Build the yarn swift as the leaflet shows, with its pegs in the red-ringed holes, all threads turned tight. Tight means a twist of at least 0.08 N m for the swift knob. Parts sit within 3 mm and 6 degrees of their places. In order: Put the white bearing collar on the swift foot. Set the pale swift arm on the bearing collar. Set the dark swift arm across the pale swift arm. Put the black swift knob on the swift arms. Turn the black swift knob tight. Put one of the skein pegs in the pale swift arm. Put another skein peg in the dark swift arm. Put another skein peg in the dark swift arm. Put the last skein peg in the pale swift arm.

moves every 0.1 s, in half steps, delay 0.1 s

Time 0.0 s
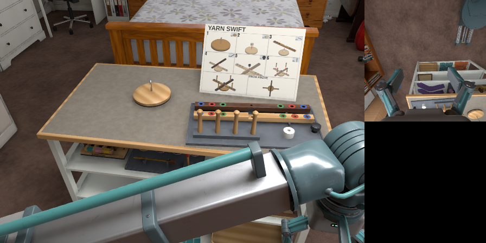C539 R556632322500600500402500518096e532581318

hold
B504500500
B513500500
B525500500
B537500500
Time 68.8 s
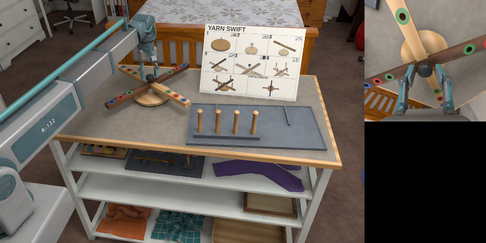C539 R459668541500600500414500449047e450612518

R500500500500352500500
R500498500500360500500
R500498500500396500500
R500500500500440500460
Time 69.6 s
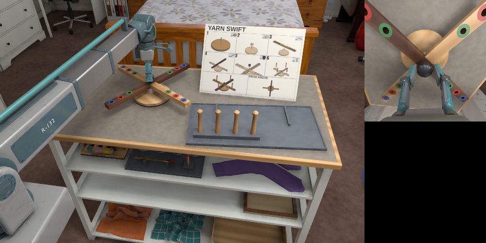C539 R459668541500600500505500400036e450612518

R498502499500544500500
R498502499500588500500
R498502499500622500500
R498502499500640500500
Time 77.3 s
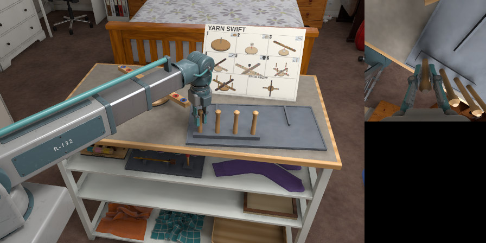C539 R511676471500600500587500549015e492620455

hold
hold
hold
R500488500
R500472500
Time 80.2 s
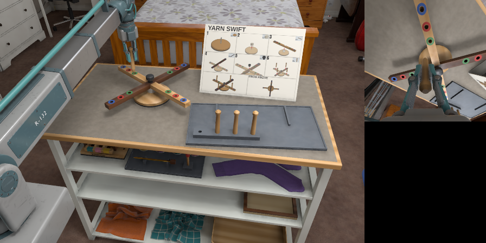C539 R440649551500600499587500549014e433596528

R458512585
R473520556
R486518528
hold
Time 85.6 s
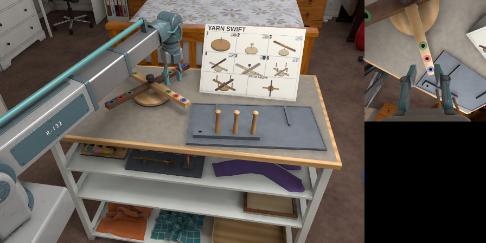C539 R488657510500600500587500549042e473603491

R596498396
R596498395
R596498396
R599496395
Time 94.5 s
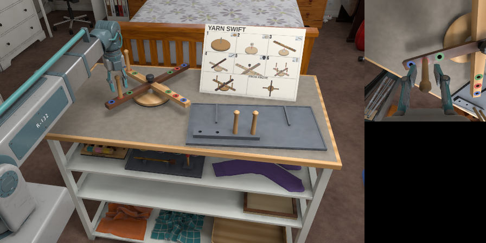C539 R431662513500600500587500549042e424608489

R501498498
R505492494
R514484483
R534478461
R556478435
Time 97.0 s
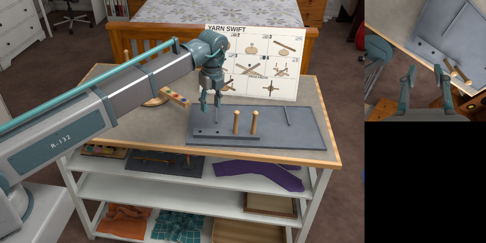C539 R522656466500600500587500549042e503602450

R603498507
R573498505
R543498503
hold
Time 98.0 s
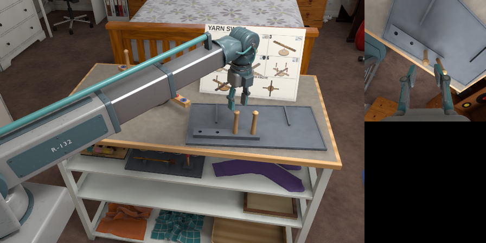C539 R543656467500600500587500549042e522602453

R500526503
R502550504
R503568505
R502582504
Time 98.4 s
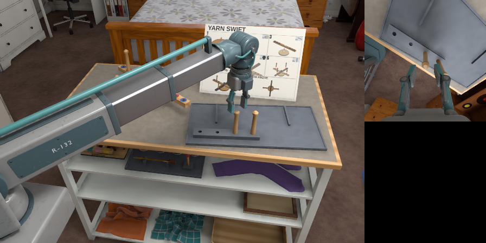C539 R543660467500600500587500549042e522605453

R500584503
R500572500
R500554500500500500460
R500534500500500500460
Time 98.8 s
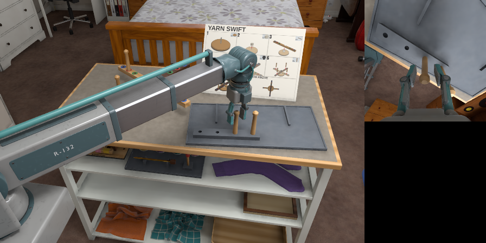C539 R543673468500600500587500549042e523616454

R500520500500500500460
R500508500500500500460
hold
hold
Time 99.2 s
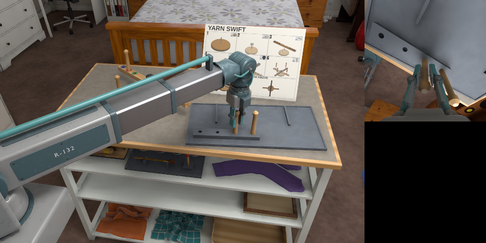C539 R543676468500600500587500549015e523619454

hold
hold
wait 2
R500488500
R500472500
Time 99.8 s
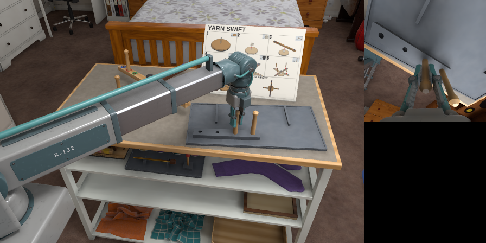C539 R543676468500600500587500549014e523619454

R499444502
R496420507
R477424538
R460442574
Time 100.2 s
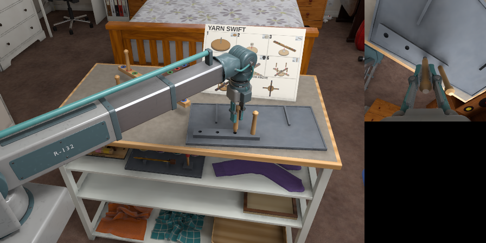C539 R543669468500600500587500549014e522613454

R442462603
R437476618
R433482622
R432486624
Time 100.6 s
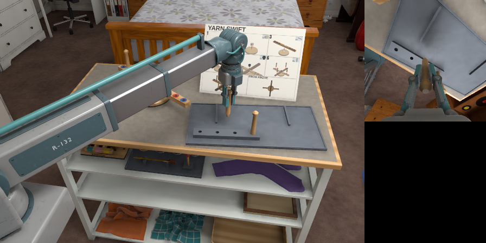C539 R536661482500600500587500549014e516606466

R432486624
R432486624
R432486624
R432488624
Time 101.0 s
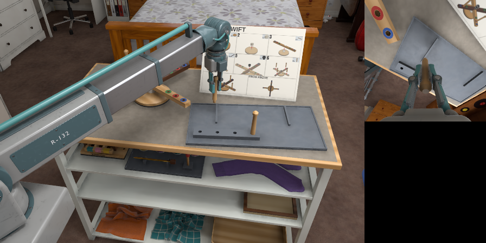C539 R525659501500600500587500549014e507604484

R432488624
R432488624
R432486624
R432486624
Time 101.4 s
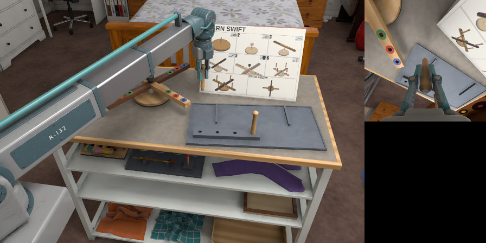C539 R514657521500600500587500549014e499602502

R432486624
R432486624
R432486624
R432488624
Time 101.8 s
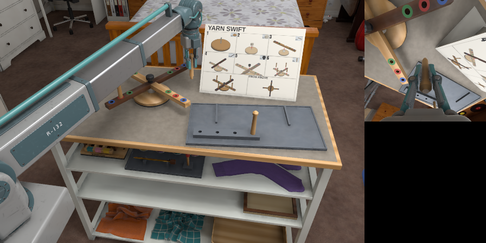C539 R503655541500600500587500549014e490600520

R434488618
R439488606
R453490584
R467494559
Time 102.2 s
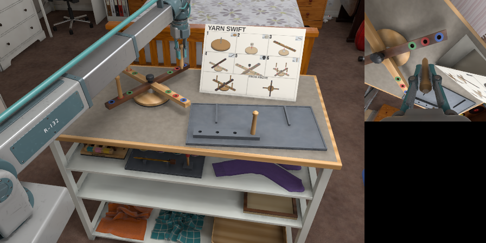C539 R493653560500600500587500549014e481599538

R481496534
hold
hold
hold
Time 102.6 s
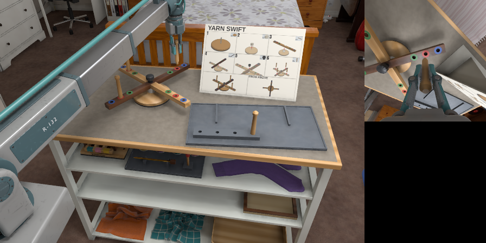C539 R489652568500600500587500549014e478598545

hold
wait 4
R500510503
R500520506
R501532508
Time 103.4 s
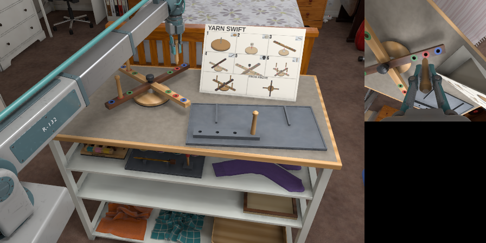C539 R489652568500600500587500549014e478598545

R501540508
R502542507499500502500
R503542505497500503500
R503538505495500506500
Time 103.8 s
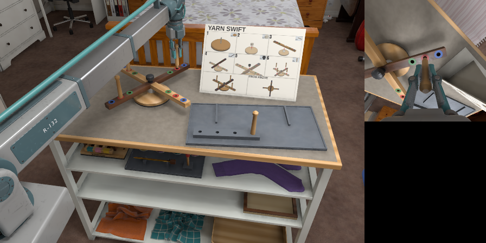C539 R489659569499600500587501549014e478603547

R505534504492500506500
R503530503
R502528501
R502520501
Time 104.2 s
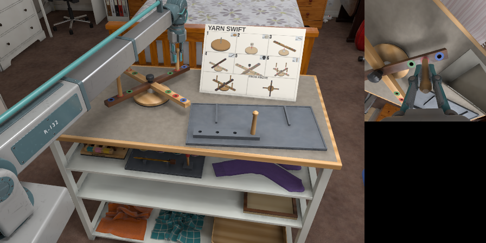C539 R489664570496600496587505549014e480608549

hold
hold
R500498500503500497500
R498490499507500495500
R497486497508500494500
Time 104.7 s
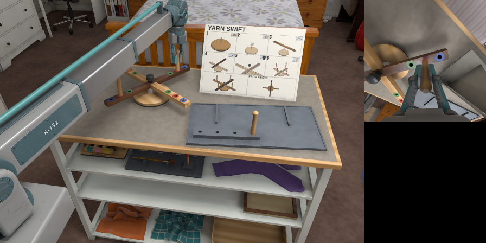C539 R489665570496600496587505549014e480609550

R497486497507500492527
R498490499504500495500
hold
hold
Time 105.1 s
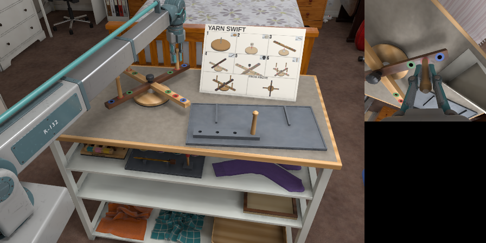C539 R489663569500600500587500549017e478607547

hold
hold
R501500498
R506500490
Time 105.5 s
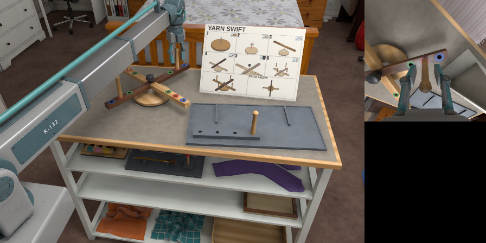C539 R489663569500600500587500549042e478607547

R515498476
R531496453
R548494430
R560494409
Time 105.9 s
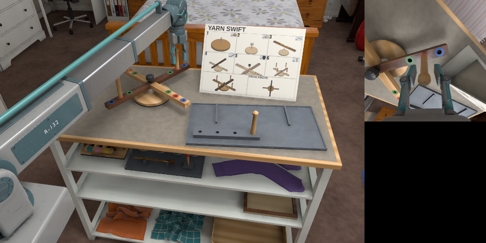C539 R492662565500600500587500549042e480607544

R571494394
R576492388
R579492385
R577492384
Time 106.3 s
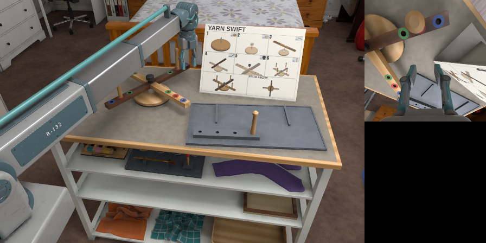C539 R503661548500600500587500549042e489606529

R578492383
R578492383
R578492383
R580492384
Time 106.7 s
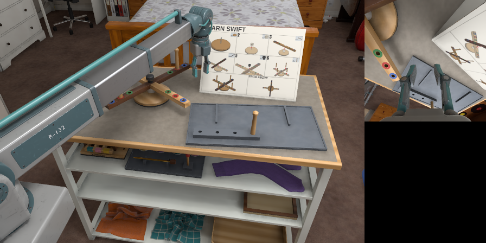C539 R515660530500600500587500549042e499605512

R580492384
R580492384
R578492383
R578492383
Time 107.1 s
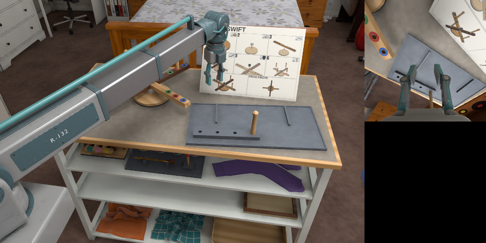C539 R528659511500600500587500549042e510604495

R578492383
R577494384
R577494384
R578494383
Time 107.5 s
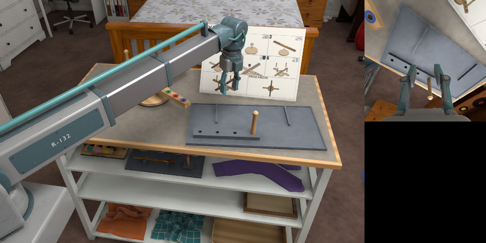C539 R541657493500600500587500549042e521603478

R580492384
R575492390
R568492400
R553494421
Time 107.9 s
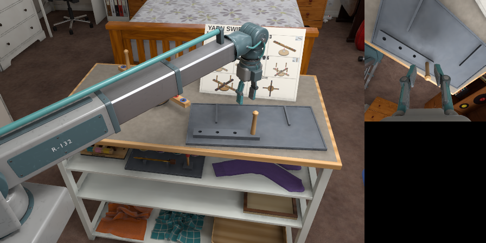C539 R553656475500600500587500549042e531602462

R537496445
R522498469
hold
hold
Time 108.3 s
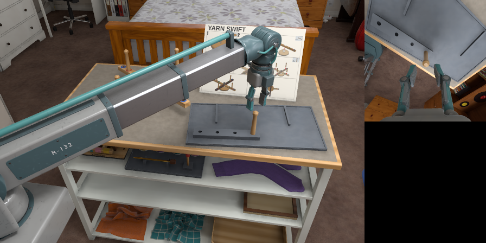C539 R559656466500600500587500549042e538601453

hold
hold
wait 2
R500512500
R500526503
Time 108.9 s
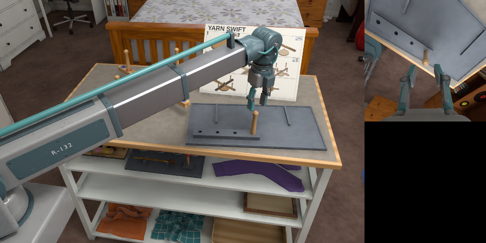C539 R559656465500600500587500549042e538601453

R502550504
R502570504
R500584503
R499584502
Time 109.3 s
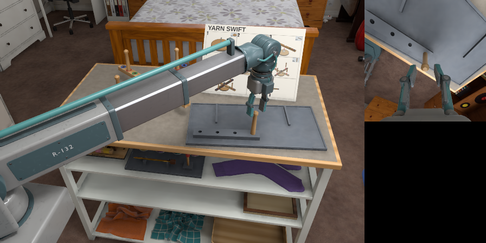C539 R559664466500600500587500549042e538607453

R499572502
R500554500500500500460
R500534500500500500460
R500518500500500500460
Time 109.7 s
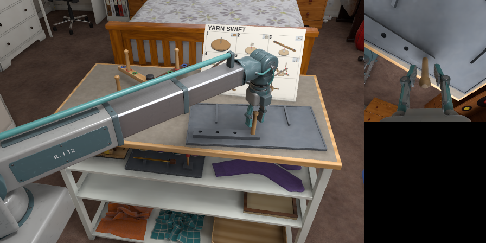C539 R559675466500600500587500549037e538617453

R500508500
hold
hold
hold
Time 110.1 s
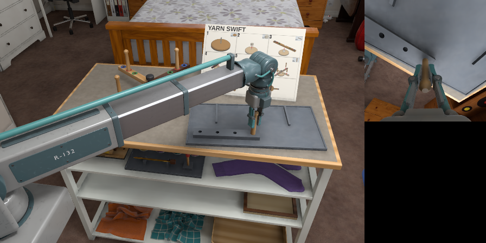C539 R559676466500600500587500549015e538619453

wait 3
R500490500
R500472500
R500436500
R495408503
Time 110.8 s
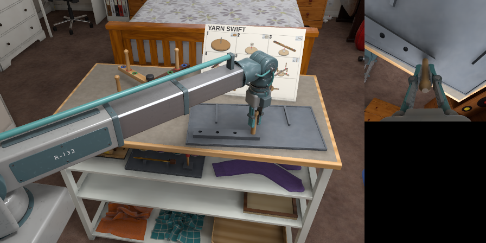C539 R559675466500600500587500549014e538618453

R466406521
R431422543
R401448562
R383466573
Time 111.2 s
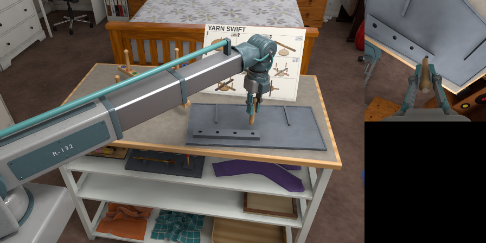C539 R555661469500600500587500549014e534606455

R376480578
R374484578
R372486580
R372486580
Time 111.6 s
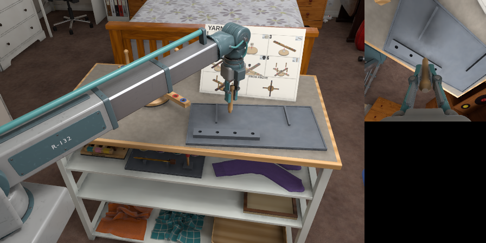C539 R536657481500600500587500549014e517602465

R372488580
R372488580
R372488580
R374488578
